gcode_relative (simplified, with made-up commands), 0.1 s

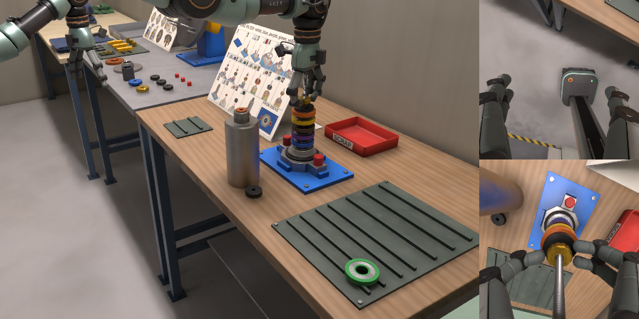R 659 -341 175, -1 0 -100, 100 7 -1, 35, tips 0 -27 129, 12 25 131, -12 25 131. L 458 259 180, 0 0 -100, 0 -100 0, 126, tips 0 75 145, 12 -74 147, -12 -74 147. Base. Camera -168 -852 550, 66 58 -48, 64 -76 -3

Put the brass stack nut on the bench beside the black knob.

T1 G91 G1 X-0.1 Y0.3 Z0.9 A0.0 B0.0 C-10.9 S35.0
